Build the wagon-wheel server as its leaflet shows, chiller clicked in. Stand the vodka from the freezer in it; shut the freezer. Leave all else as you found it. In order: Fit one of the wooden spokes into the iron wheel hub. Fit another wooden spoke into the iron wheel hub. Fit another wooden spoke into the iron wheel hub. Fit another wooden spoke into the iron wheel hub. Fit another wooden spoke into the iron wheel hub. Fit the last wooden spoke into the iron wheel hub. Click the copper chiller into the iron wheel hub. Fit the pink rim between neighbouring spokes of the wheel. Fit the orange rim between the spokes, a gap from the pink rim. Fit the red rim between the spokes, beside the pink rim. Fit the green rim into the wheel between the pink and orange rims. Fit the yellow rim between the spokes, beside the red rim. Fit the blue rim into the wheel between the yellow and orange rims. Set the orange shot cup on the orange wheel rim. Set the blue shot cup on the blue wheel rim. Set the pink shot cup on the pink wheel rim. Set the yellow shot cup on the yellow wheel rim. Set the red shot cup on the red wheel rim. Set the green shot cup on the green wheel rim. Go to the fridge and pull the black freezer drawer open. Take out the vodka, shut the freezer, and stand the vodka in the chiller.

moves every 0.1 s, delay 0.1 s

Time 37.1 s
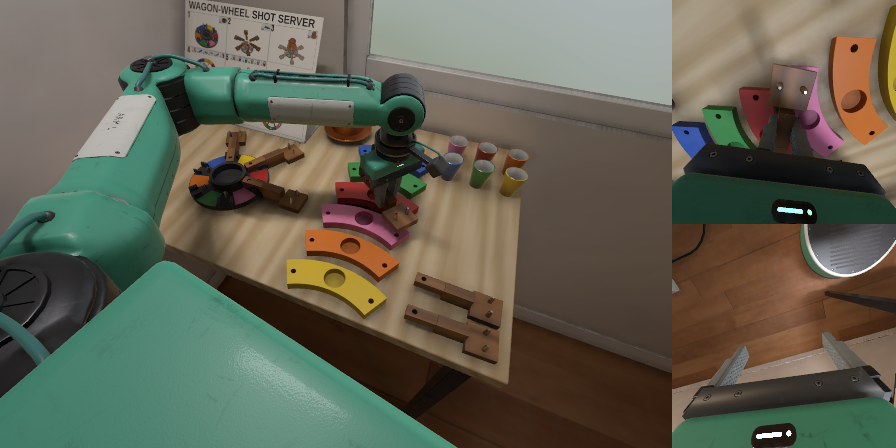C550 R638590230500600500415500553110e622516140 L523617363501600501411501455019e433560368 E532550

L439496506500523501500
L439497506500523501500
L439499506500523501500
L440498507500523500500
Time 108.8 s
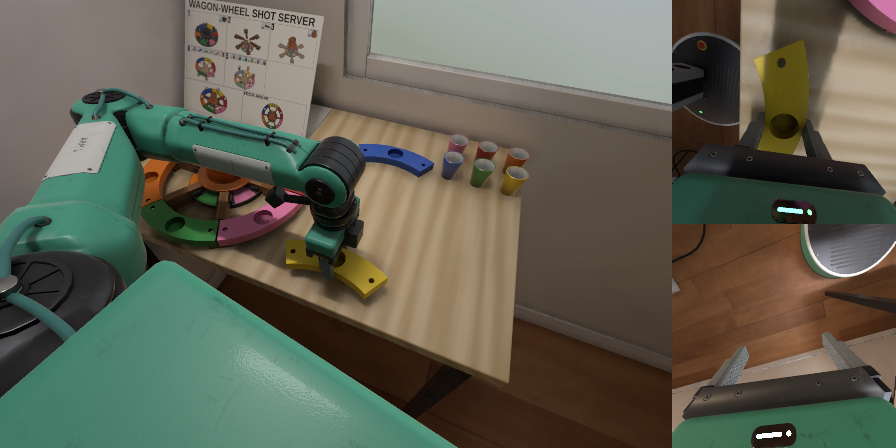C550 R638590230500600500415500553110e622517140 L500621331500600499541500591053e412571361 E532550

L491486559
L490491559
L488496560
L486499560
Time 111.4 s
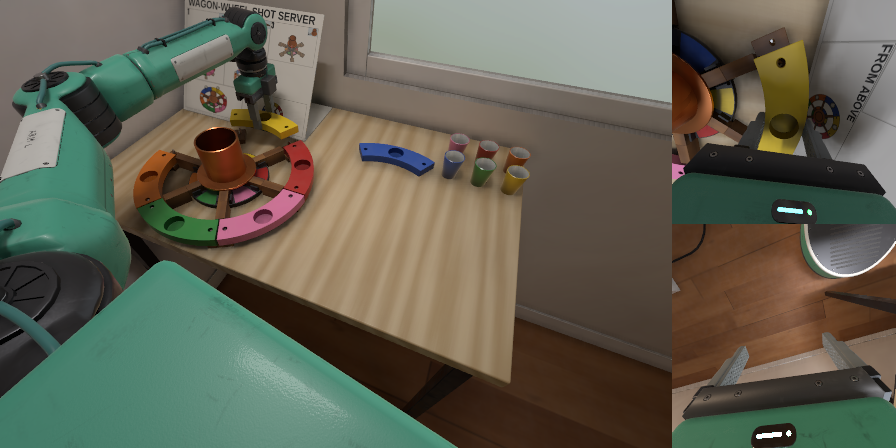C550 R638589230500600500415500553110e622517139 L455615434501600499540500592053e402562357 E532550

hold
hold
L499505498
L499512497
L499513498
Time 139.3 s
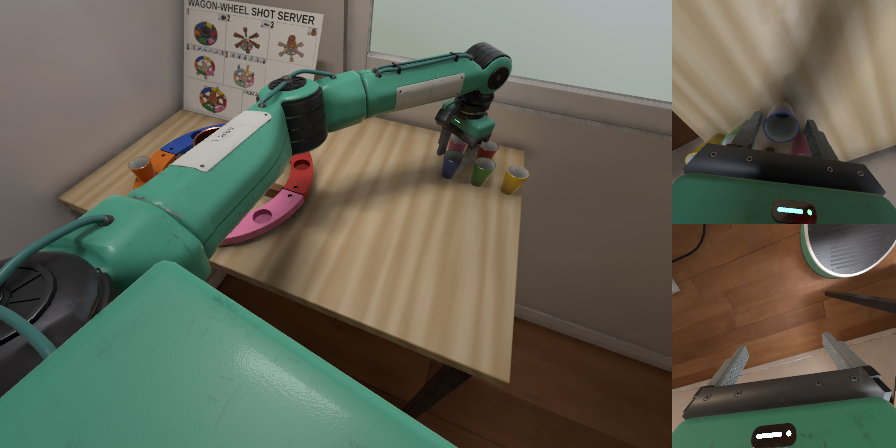C550 R637589230500600500415500553110e622517139 L571621397500600500453500588065e483566362 E532550

L499500499500500500460
L498499500500500500460
L498499500500500500490
L499499500500500500490
L497493500500500500490
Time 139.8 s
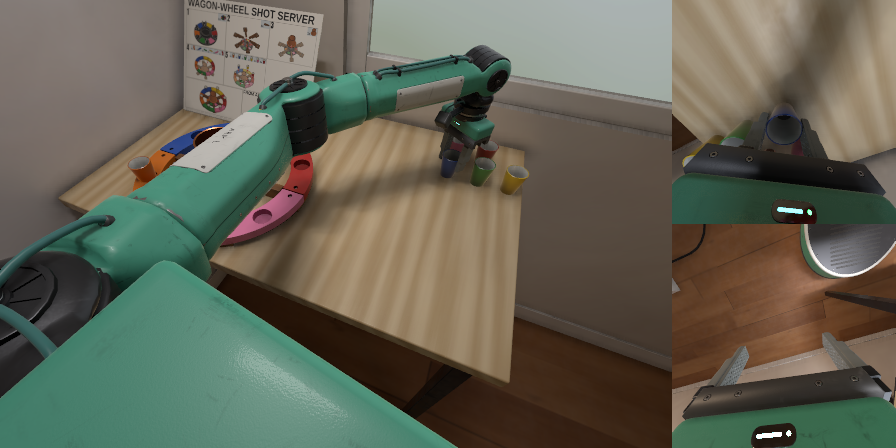C550 R637589230500600500415500553110e622517139 L571621397500600500453500588046e483567362 E532550

L492484500
L479480503
L461483507
L446488510e449497512
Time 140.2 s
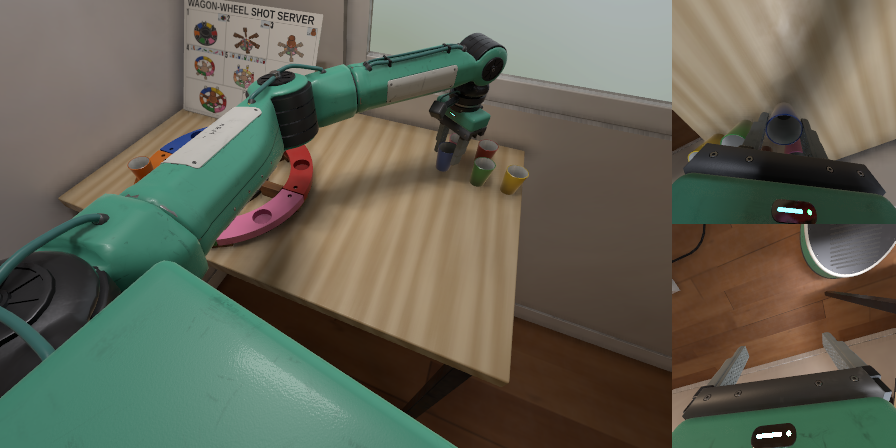C550 R637589230500600500415500553110e621517139 L564615398500600500453500588046e479565364 E532550

L440492511e446498510
L439494510e445500506
L439495510e447501503
L439493511e449498500
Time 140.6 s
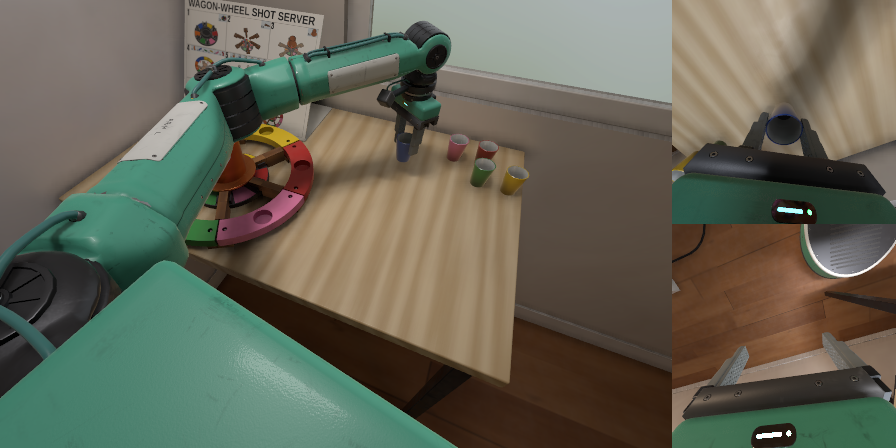C550 R637590230500600500415500553110e622517139 L540613403500600500453500588046e455565368 E532550

L439494511e450498497
L439494511e451498494
L438494511500500500500e451498491
L439494511e453495489
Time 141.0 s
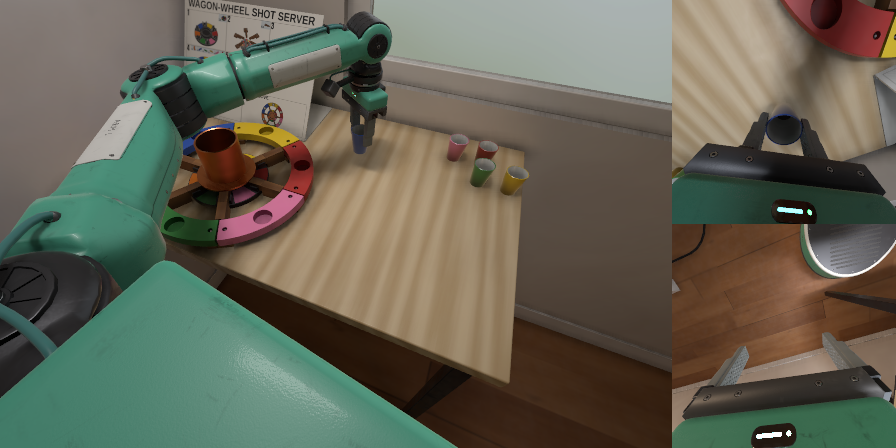C550 R638590230500600500415500553110e622517139 L513610408500600500453500588046e432564367 E532550

L439494511
L440494510
L439494510
L439495511
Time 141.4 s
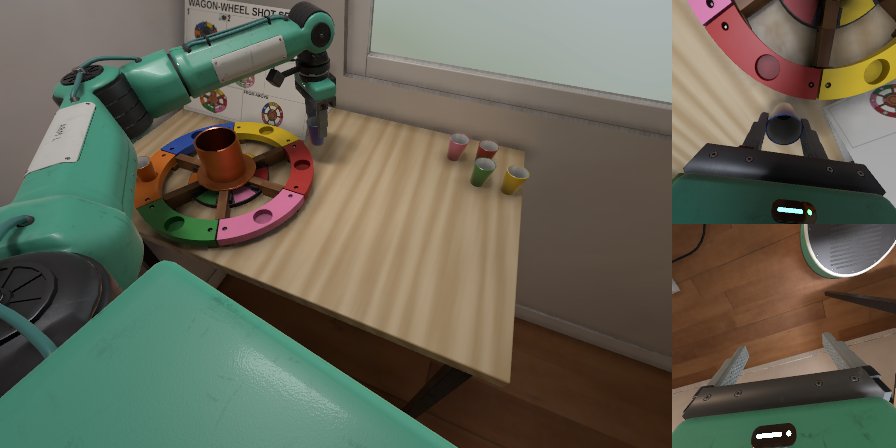C550 R638589230500600500415500553110e622517139 L487608414500600500453500588046e412562362 E532550

L439496511
L439498511
L440499511e471493482
L439500511
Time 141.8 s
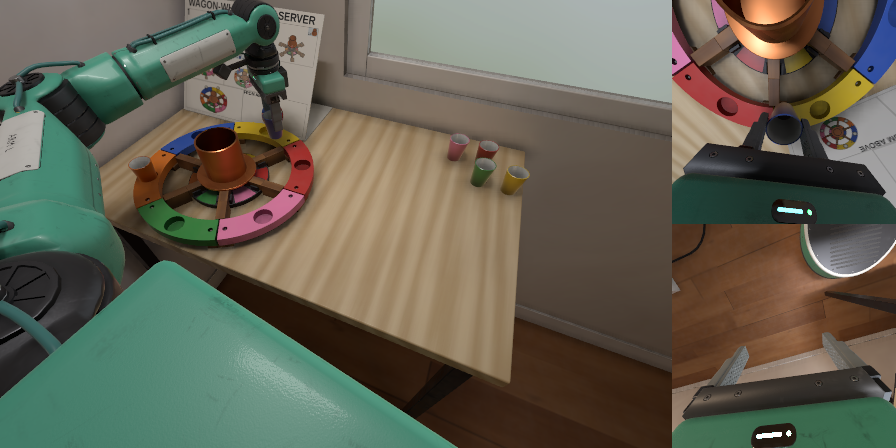C550 R638589230500600500415500553110e622517139 L461607419500600500453500588046e397561354 E532550

L440501510
L439502510
L440501511
L442501510
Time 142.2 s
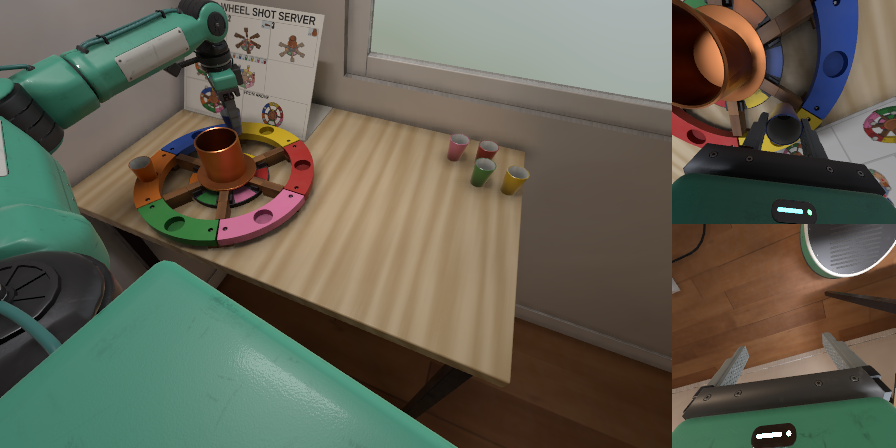C550 R638589230500600500415500553110e623517139 L435608424501600500453501588046e386559346 E532550

L446501509
L456500507
L469500505
L482500503
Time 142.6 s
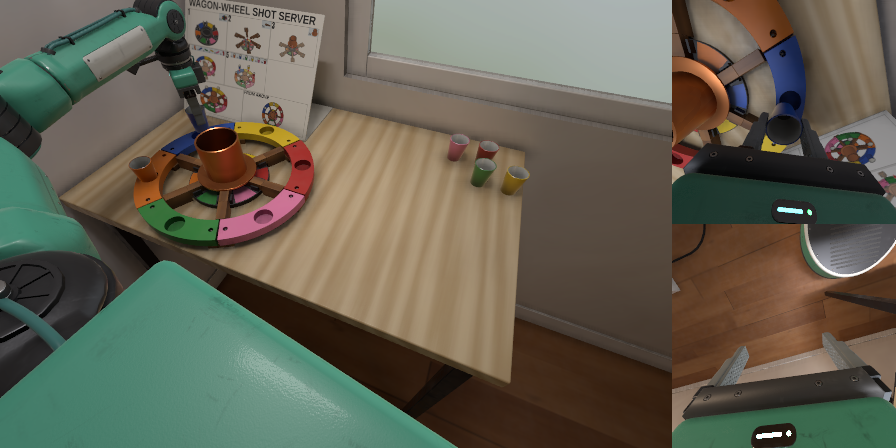C550 R638589230500600500415500553110e623517140 L414609429501600500453501588046e381559341 E532550

L493499501
L499498499
hold
hold
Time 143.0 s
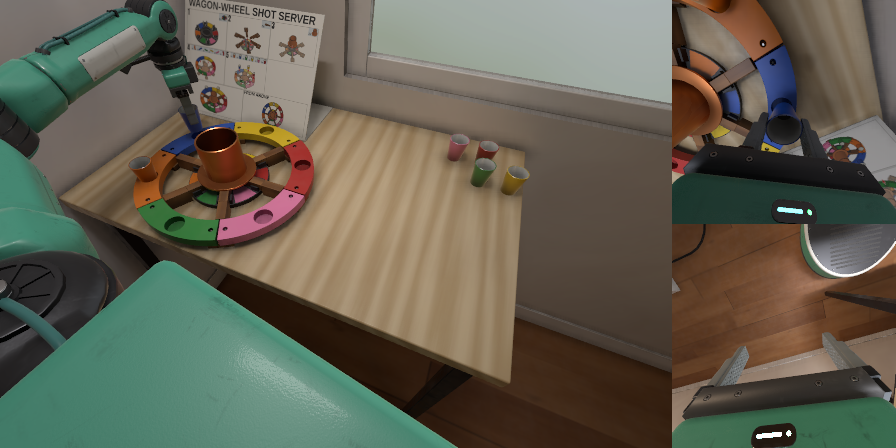C550 R638589230500600500415500553110e623517140 L410609429500600500453500588046e380559341 E532550

L501506497
L502513496
L502514497
L501511498
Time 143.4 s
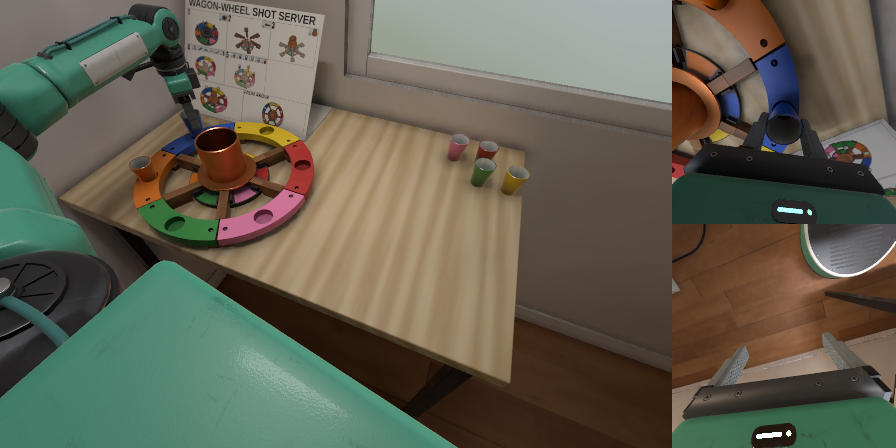C550 R638589230500600500415500553110e623517140 L411613428500600500453500588046e379560340 E532550

L500509499
L500507499
L500504499
hold
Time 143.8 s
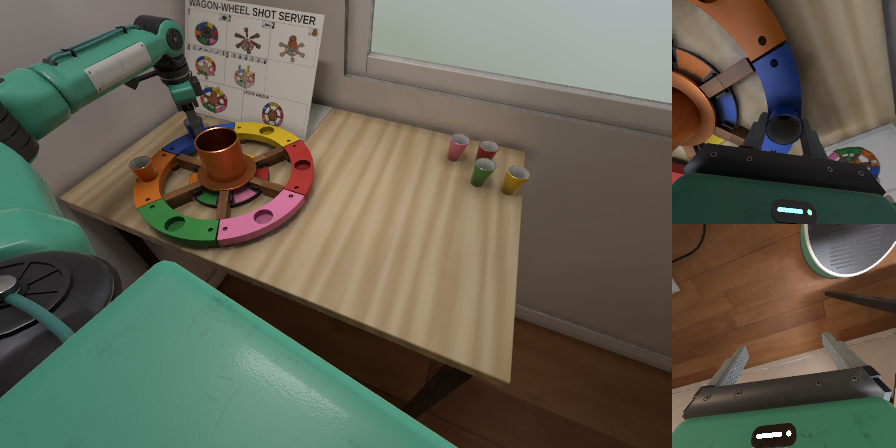C550 R638589230500600500415500553110e623517140 L411617428500600500453500588046e379560340 E532550

hold
hold
L500499499500500500518
hold
hold
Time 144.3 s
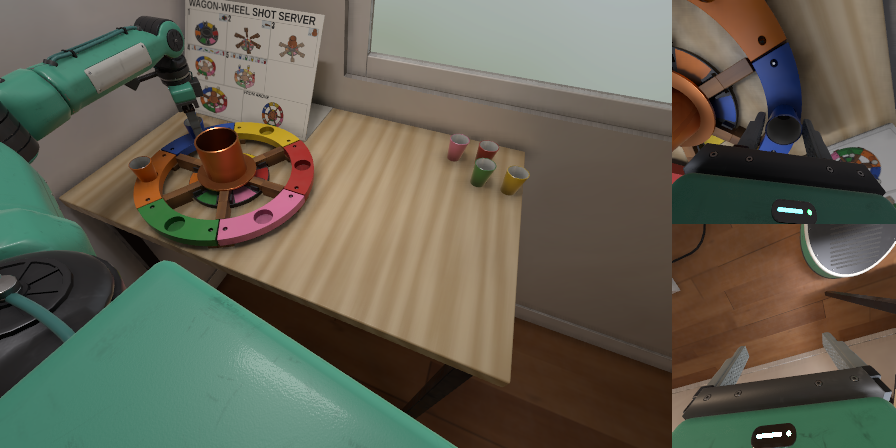C550 R638589230500600500415500553110e623517140 L411617428500600500453500588064e379560340 E532550

hold
L500492499
L500481499
L503467499
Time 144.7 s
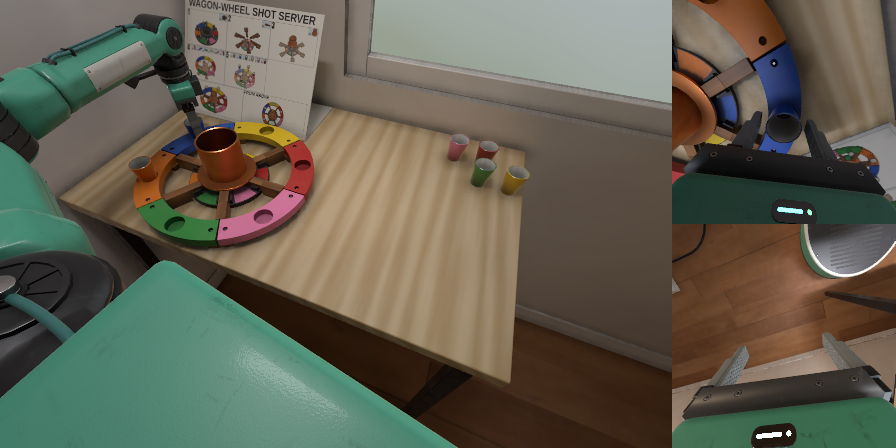C550 R638589230500600500415500553110e623517139 L411615428500600500453500588064e379560340 E532550

L507456498e503490504
L523462497501500499500
L544481496501500498500
L559498495501500498500
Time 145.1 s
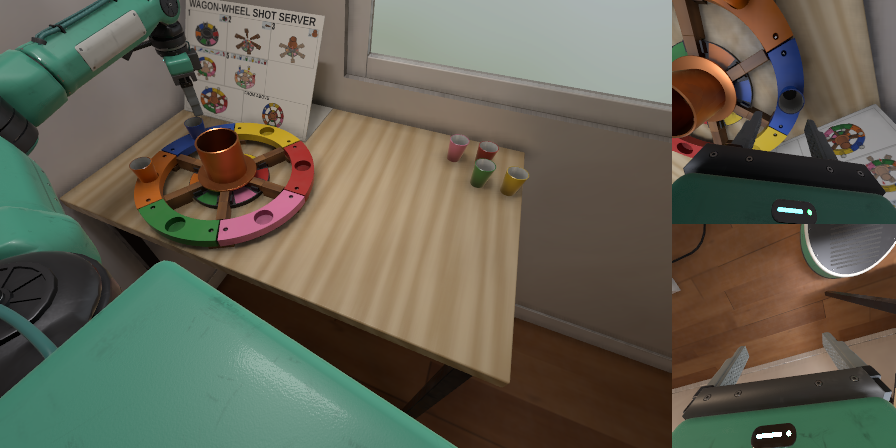C550 R638590230500600500415500553110e623517140 L418600428501600501453500588064e380557342 E532550

L564504495501500498500
L563504495501500497500
L563503494501500497500e521502516
L563503494501500497500
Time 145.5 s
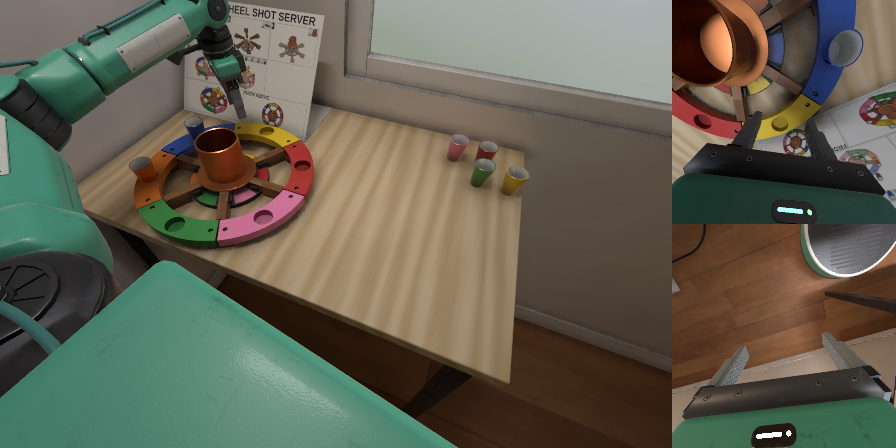C550 R638590230500600500415500553110e623517140 L445602426505600502453500588064e388559348 E532550

L563502495502501497500
L562504495
L562504495501500498500
L563503495502500497500e535503518
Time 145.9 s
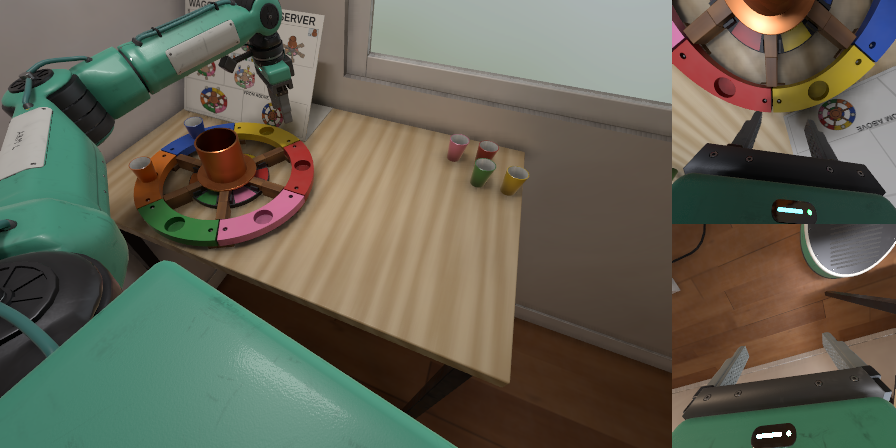C550 R638590230500600500415500553110e623517140 L473604423507600504454500589064e400561356 E532550

L562503495502500497500e537501517
L562503495501500497500
L562503495501500497500
L562503495502500497500
